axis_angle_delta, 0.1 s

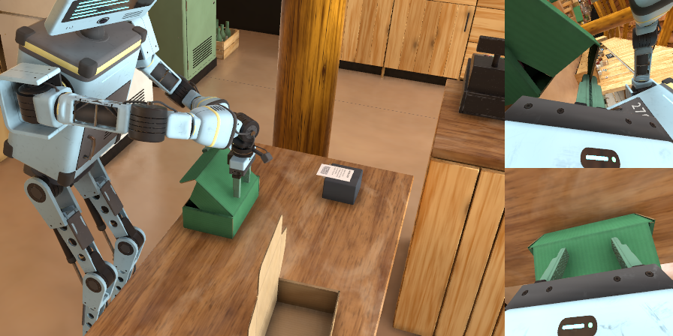R 563 -17 116, 0 0 -100, 0 -100 0, 80. L 403 87 151, -1 -100 0, -51 0 86, 2. Base. Camera 1059 -1475 1148, -26 81 -53, 95 32 4

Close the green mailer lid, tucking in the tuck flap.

right position: -0.4 -0.1 -0.4; rotation: 0.13 0.16 -0.98 0.4
left position: 0.5 -0.1 -0.7; rotation: 0.01 -1.00 0.00 10.2; gripper: 0.0
base: 0.0 0.0 0.0
